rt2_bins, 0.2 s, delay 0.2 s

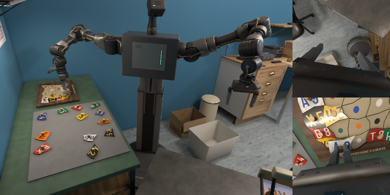R 63 -666 81, 0 0 -100, -82 -57 0, 15. L 359 522 257, 0 0 -100, 0 -100 0, 110. Base. Camera 1286 155 718, -88 -12 -46, -16 99 4

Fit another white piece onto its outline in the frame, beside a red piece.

0 114 122 119 127 129 136 233 128 128 128 128 128 128 0 128 128 128
